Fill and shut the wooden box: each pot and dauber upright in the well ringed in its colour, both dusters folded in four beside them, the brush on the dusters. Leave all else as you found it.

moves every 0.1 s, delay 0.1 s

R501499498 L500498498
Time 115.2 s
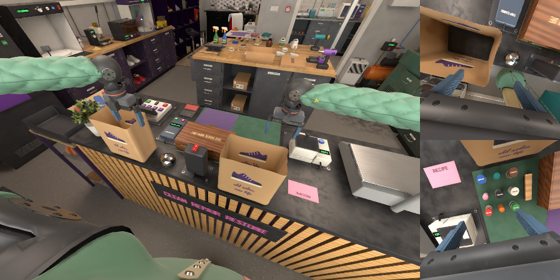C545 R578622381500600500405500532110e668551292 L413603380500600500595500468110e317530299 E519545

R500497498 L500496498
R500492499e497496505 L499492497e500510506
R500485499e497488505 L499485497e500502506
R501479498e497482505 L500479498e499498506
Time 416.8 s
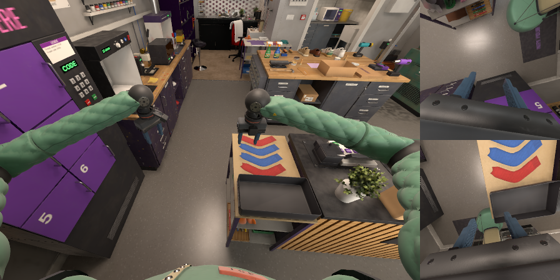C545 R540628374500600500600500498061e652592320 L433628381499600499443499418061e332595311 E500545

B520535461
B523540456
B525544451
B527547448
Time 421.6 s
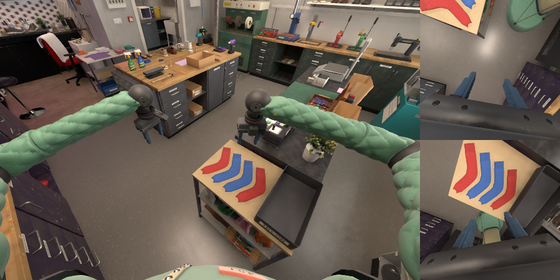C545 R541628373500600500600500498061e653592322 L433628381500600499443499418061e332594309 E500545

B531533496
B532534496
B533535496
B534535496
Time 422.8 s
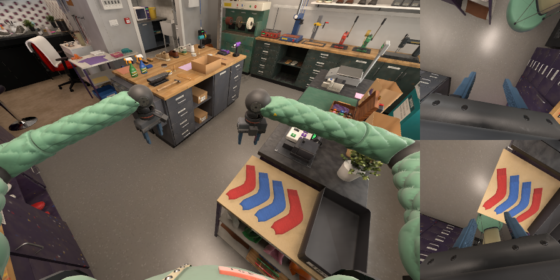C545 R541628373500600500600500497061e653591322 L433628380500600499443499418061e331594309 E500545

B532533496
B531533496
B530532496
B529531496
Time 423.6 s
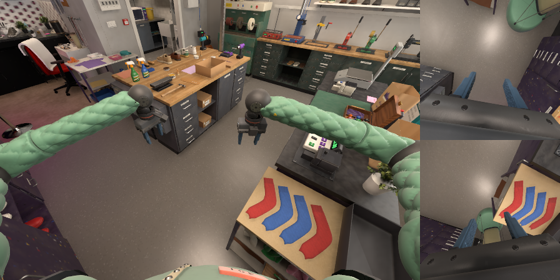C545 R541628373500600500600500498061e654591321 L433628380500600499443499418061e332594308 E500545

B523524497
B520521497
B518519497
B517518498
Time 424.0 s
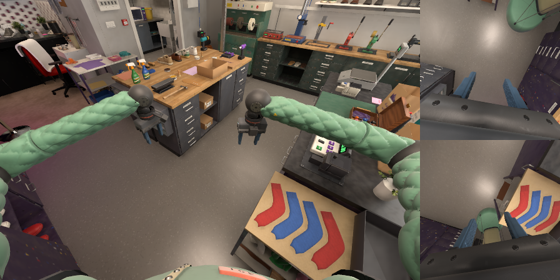C545 R541628373500600500600500498061e654591320 L433628380500600499443499418061e333594307 E500545

B515516498
B513513498
B510511499
B509509499
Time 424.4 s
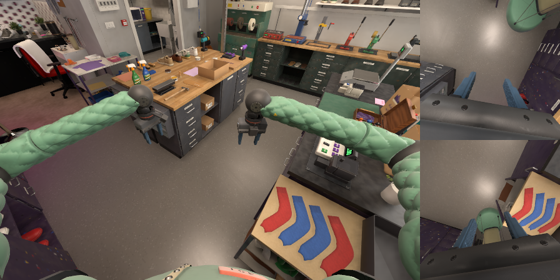C545 R541628373500600500600500498061e654591320 L434628380500600499443499418061e333594307 E500545

B507507499
B504505499
hold
hold
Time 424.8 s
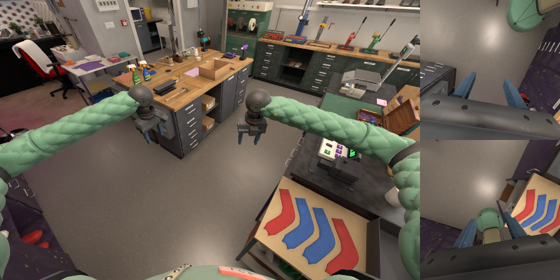C545 R541628373500600500600500497061e655591320 L434628380500600499443499418061e334594306 E500545

hold
hold
hold
hold
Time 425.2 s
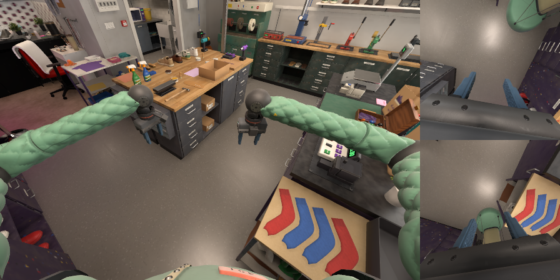C545 R541628373500600500600500498061e654591321 L433628380500600499443499418061e333594307 E500545

E493496
E471486
E439471
E405456
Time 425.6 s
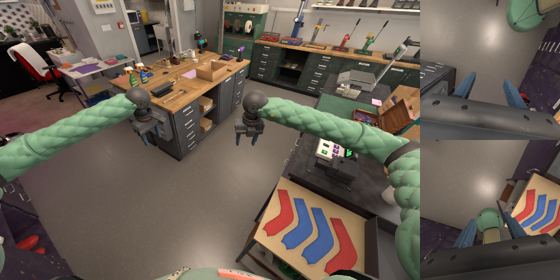C543 R532629375500600500600500504061e648592330 L424629375500600499448499414061e329595295 E496543

E378444
E364437
E363436
E376442
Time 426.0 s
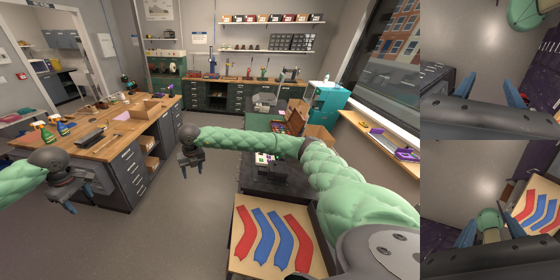C529 R456634370500600500585500553061e580597388 L362634318500600499497499400061e319600201 E467529

E402455
E438471
hold
hold
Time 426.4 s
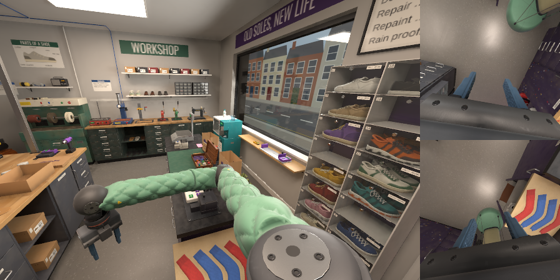C518 R403638341500600500557500582061e510601407 L338638256500600499537499407061e344604131 E443519

hold
hold
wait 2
E501500
E510500
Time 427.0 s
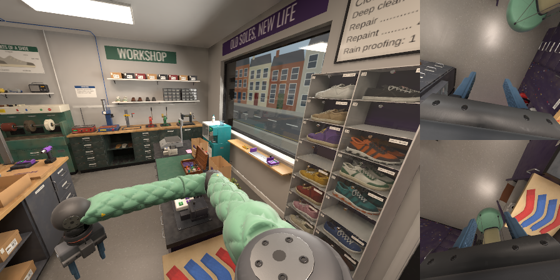C517 R401638339500600500555500583061e506602407 L337638252500600499539499408061e346604128 E442518

E529500
E555499
E584499
E611498
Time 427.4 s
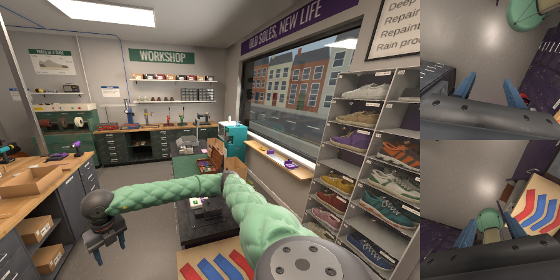C517 R424638356500600500571500571061e541602402 L345638283500600499520499402061e330604159 E453518

E634498
E651497
E663497
E667497
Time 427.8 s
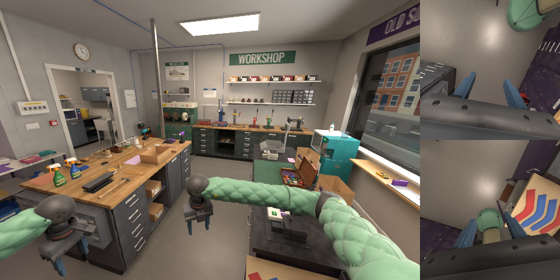C517 R514638375500600500599500516061e635602344 L407638362500600499459499409061e322605271 E489517

E665497
E656497
E642497
E622498
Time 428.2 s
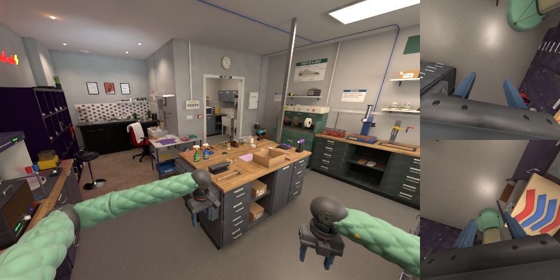C516 R605639330500600500586500449061e678602229 L514639389499600500410499456061e391605374 E529516

E596498
E566499
E537499
hold
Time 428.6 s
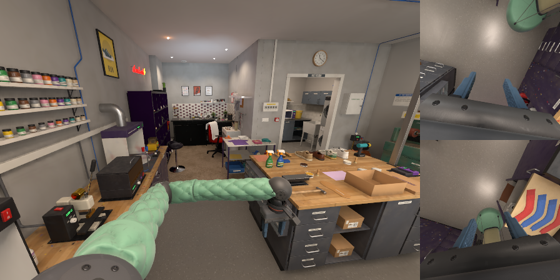C516 R633639288500600500564500423061e668602168 L568639374499600500401499489061e447605401 E549516

hold
hold
hold
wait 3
B501501500
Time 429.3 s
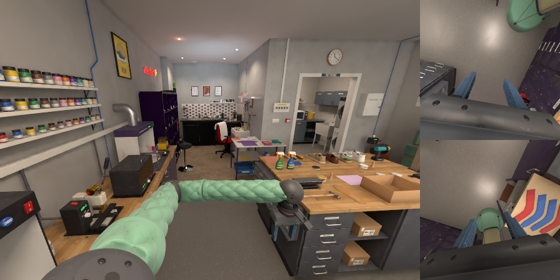C516 R635639285500600500562500422061e667602165 L571639373499600500400499491061e451605402 E550516

B503501501
B504502501
B506503501
B508504502
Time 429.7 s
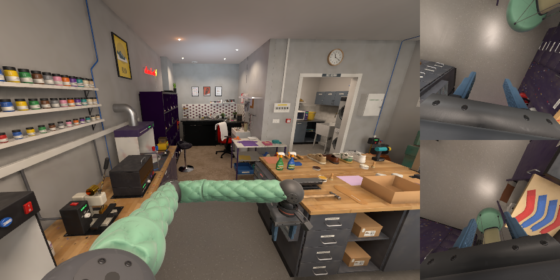C516 R635639286500600500562500422061e667602165 L572639373499600500400499491061e451605403 E550516

B509504503
B510505503
B511506503
B513507503
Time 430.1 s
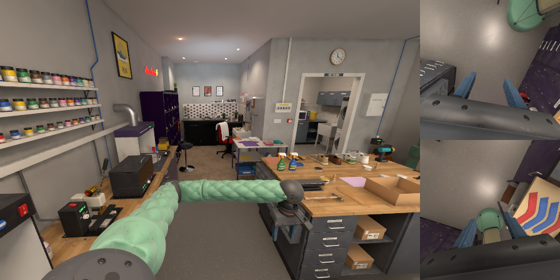C516 R635639285500600500562500422061e666602165 L571639373499600500400499491061e451605403 E550516

B515507504
B517508505
B518509505
B519510505
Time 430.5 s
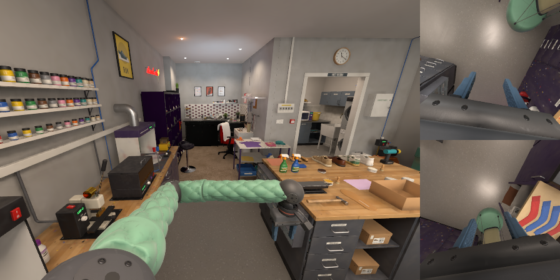C516 R635639286500600500562500422061e667602165 L572639373499600500400499491061e451605403 E550516

B520510505
B521511505
B523512506
B524512507
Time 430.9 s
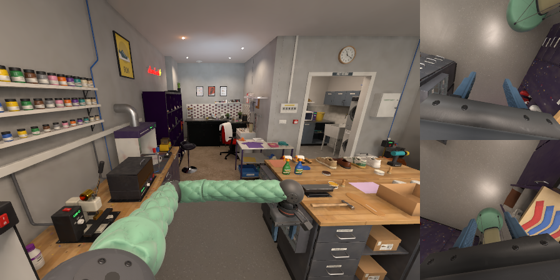C516 R635639285500600500562500422061e667602165 L571639373499600500400499491061e451605403 E550516

B525512507
B526513507
B527514507
B528514507
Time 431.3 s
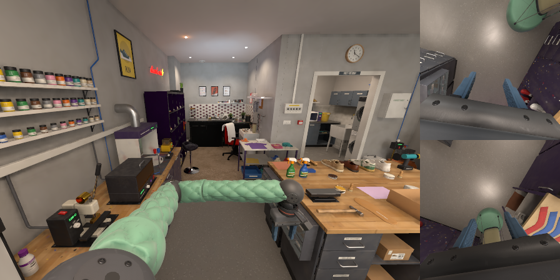C516 R635639285500600500562500422061e666602165 L571639373499600500400499491061e451605403 E550516

B529515508
B529515508
B531515508
B532516508
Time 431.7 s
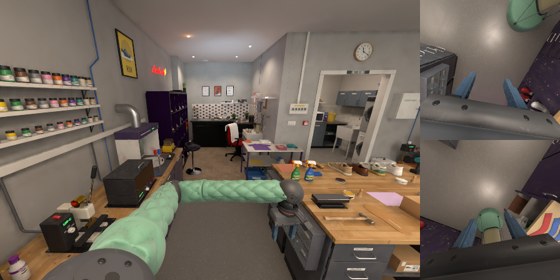C516 R635639285500600500562500422061e667602165 L571639373499600500400499491061e451605403 E550516

B532516508
B532516509
B533517509
B534517509
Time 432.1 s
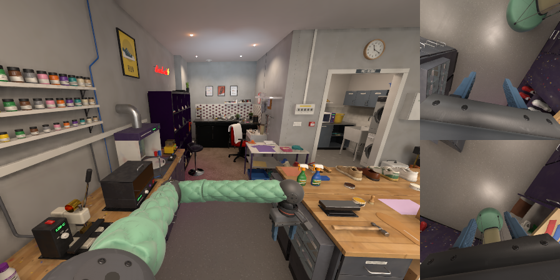C516 R635639285500600500562500422061e666602165 L571639373499600500400499491061e451605403 E550516

B533516509
B534517509
B534518509
B534517509
